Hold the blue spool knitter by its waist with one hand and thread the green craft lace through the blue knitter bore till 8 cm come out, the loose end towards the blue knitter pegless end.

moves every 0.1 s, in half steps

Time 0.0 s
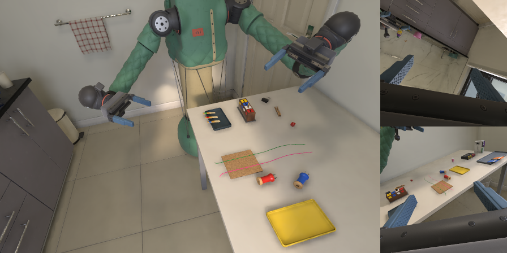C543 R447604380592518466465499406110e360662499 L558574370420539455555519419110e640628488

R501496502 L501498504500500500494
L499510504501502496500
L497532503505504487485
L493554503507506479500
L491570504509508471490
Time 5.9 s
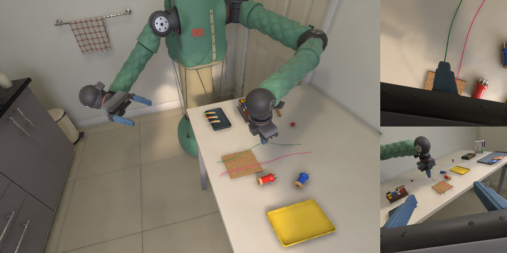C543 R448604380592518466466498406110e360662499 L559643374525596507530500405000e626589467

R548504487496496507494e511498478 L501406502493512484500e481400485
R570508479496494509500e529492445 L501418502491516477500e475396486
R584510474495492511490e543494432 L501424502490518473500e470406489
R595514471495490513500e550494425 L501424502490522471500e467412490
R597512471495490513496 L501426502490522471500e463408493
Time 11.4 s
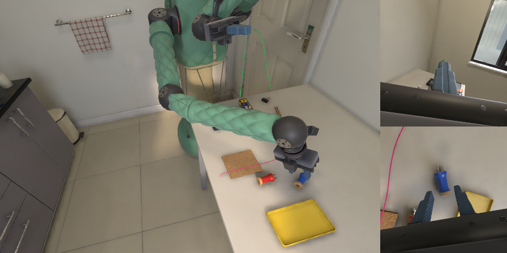C543 R579648337538592497566471431040e467616426 L535544385551484415414500448000e594483492

hold
hold
hold
hold
hold
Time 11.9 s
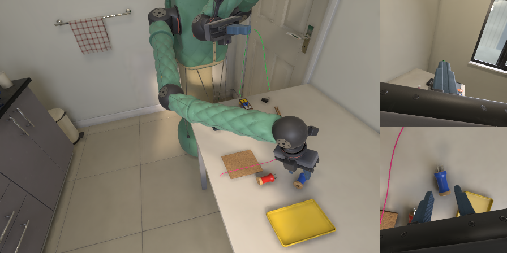C543 R579648337538592497566471431040e467616426 L535544385551484415414500448000e594483492

hold
hold
hold
hold
hold
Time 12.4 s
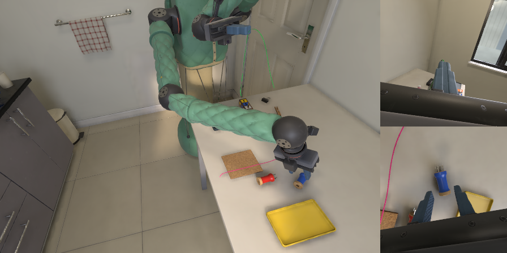C543 R579648337538592497566471431040e467616426 L535544385551484415414500448000e594483492

hold
hold
hold
hold
hold
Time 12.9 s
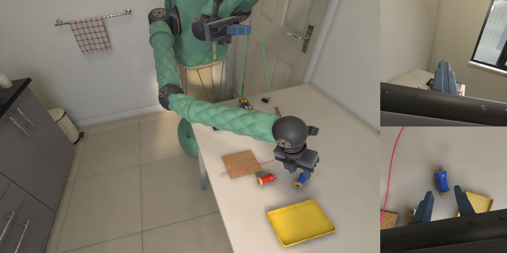C543 R579648337538592497566471431040e467616426 L535544385551484415414500448000e594483492

hold
hold
hold
hold
hold
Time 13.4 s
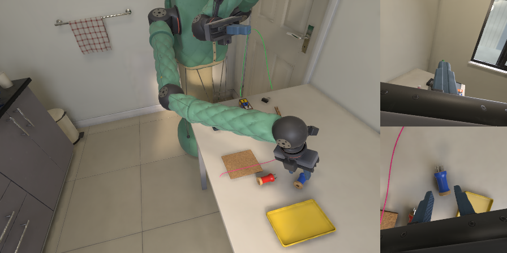C543 R579648337538592497566471431040e467616426 L535544385551484415414500448000e594483492

R507510504
R512524503502498500500
R514534503
R514534501
R512530503
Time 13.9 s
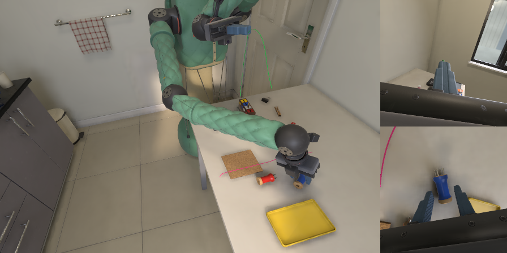C543 R582656337538593498567472431040e471618427 L535544385551484415414500448000e594483492

R509520504
R505510503
R503504503
hold
hold
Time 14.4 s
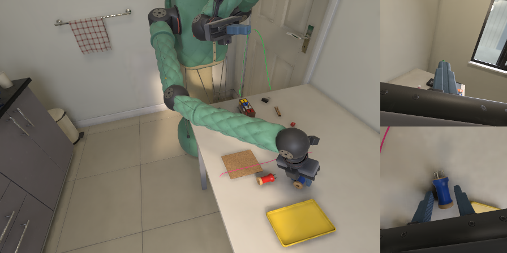C543 R583658337538593498567471431040e472619428 L535544385551484415414500448000e594483492

R501496502500500500460
hold
hold
hold
R499494504
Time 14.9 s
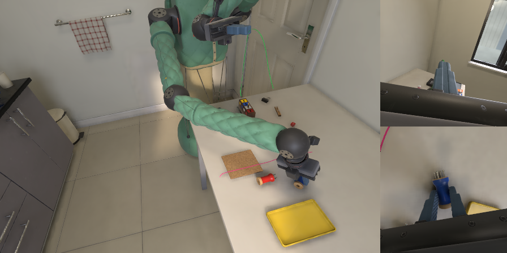C543 R583658337538593498567471431022e472619428 L535544385551484415414500448000e594483492

R497476505501500496500
R494458509506500493500e510494500
R490450516514500485500e506502501
R488450524521500478500
R479450528525500473500
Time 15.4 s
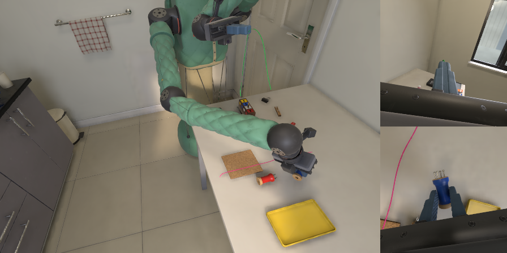C543 R580648341550586509563471428022e468620428 L535544385551484415414500448000e594483492

R476450533525500473500
R468452540527500471500
R466452541527500471500
R461454544527500471500
R456452547527500471500
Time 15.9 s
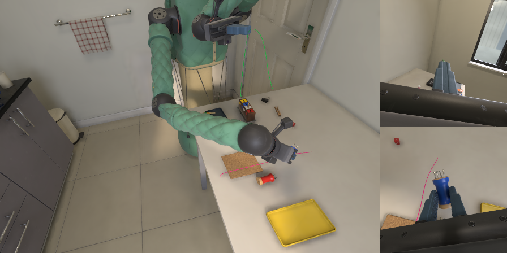C543 R572637350568569525556474421022e456630430 L535544385551484415414500448000e595483492

R453454551527500471500
R453458551527500473500e473556529
R451460552527500471500
R451462550527500471500
R449460550527500471500
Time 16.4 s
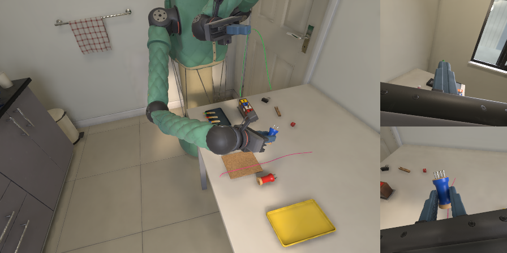C543 R557625364584537539548481414022e443647439 L535544385551484415414500448000e595483492

R451462550527500471500
R452464548527500471500
R452464546525500471500
R455464543525500471500
R458466540527500473500
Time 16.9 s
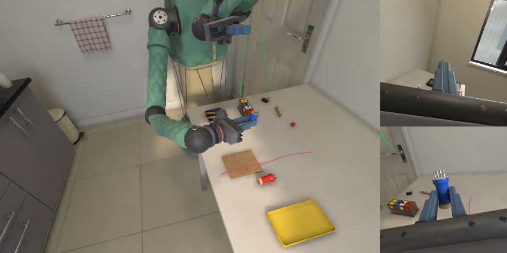C543 R543615376590504543543490410022e436662451 L535544385551484415414500448000e595483492

R466470533527500473500e513548542
R471472528522500474500
R478476524520500478500
R481478518517500481500
R487480513514498485500
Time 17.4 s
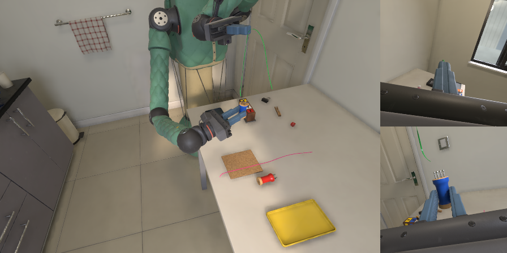C543 R536609382588478541542499409022e437673462 L535544385551484415414500448000e595483492

R489482510509500490500
R496490509505500495500
hold
R501496502
hold
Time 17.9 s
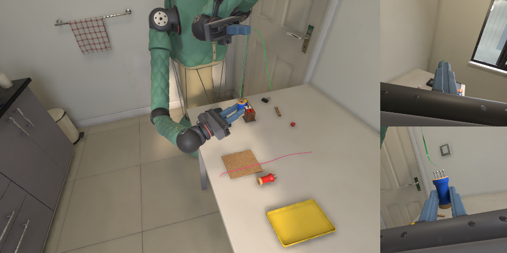C543 R535608383587474541542501409022e438676464 L535544385551484415414500448000e595483492

hold
hold
hold
L501496504
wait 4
R502494500492500498500
R500494498484500496500
R501492496478500497500
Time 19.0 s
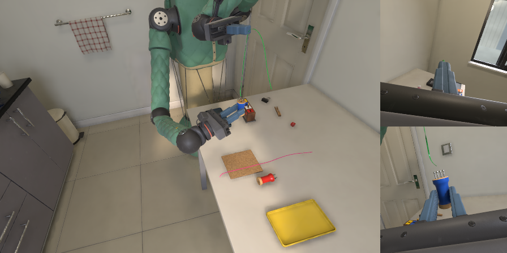C543 R535607382587475543542493410022e439675463 L535544385551484415414500448000e595483492

R499490494476500497500
R499488496474500496500
R501486496474500496500
R502486499476500497500
R502484500481500495500
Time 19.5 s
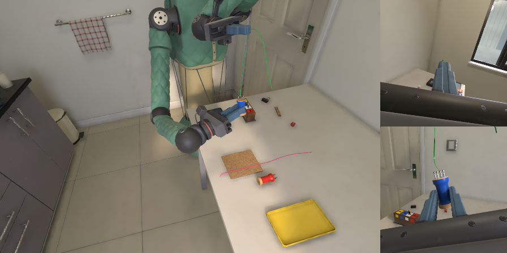C543 R535605380586482548542471414022e440670458 L535544385551484415414500448000e595483492

R500484502486500497500
R499484504
R500484508498500500500
R500482510
R500482510
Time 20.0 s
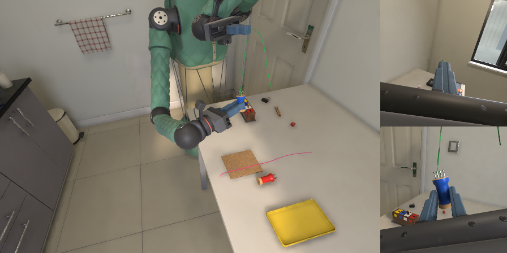C543 R534601381586483548541467415022e440669457 L535544385551484415414500448000e595483492

R500482510
R500482510
R500480510
R500480508500500502500
R500480508
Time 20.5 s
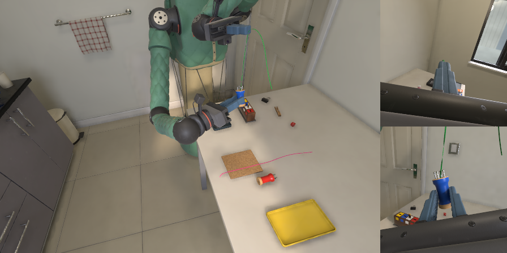C543 R534597383586484548541467415022e440668456 L535544385551484415414500448000e595483492

R500482508511500505500e507500497 L502496500
R500486508523500505500e505506505 L500498498
R501488506526500504500 L499500498
R501490506526500504500 L497500497
R501492506522500503500 L499500498
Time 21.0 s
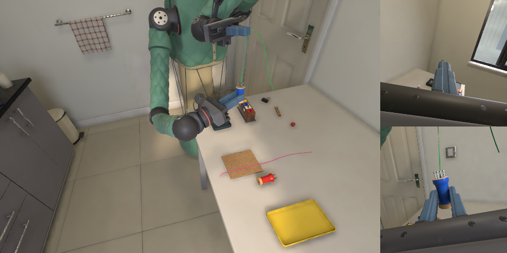C543 R533594384587478545543487410022e439670458 L534544384551484415414500448000e594484491

R501494504519500505500 L500500498
R503492503516500504500 L500502500
R503494505514500501500 L500504500
R501494504510500500500 L500504500
R500496502506500501500 L501504502
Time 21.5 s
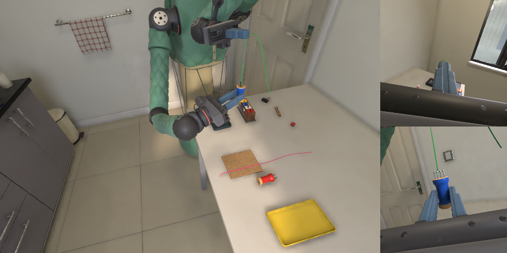C543 R534593385587474542543499410022e437671459 L534546383551484415414500448000e593485490

L501506504
L501506502
L501506502
L503506503
L503506505
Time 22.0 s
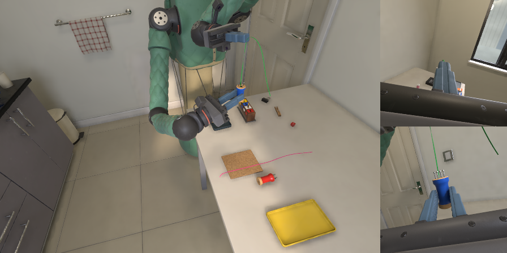C543 R534594385587474541543500410022e437671459 L534548383551484415414500448000e593486489

L501506504
L501506504
L501506502
L501506502
L501506502
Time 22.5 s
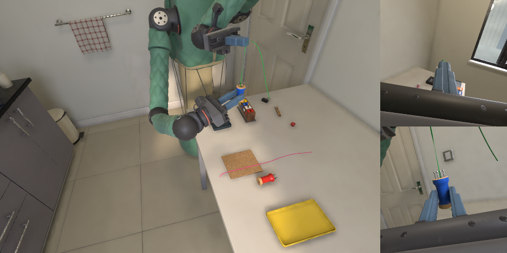C543 R534594385587474541543499410022e437671459 L534551383551484415414500448000e593487488

L501508504
L501508504
L501504504
L501500502
hold
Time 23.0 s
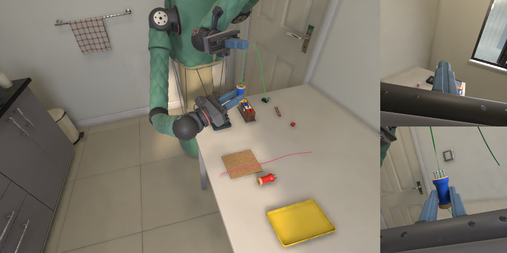C543 R534594385587474541543499410022e437671459 L534553383551484415414500448000e592488487

hold
hold
hold
hold
hold
